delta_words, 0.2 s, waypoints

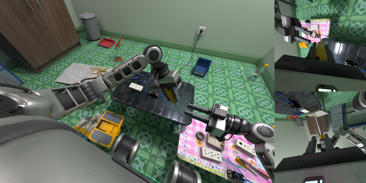R 221 391 222, -80 23 55, -56 0 -83, 28. L 155 370 268, 49 80 -34, -66 60 45, 27. Base. Head 26 51. Camera 890, 0 77 64, 100 0 0

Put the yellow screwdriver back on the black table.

R right 0 L right 0 close 26 B500500531 E499500
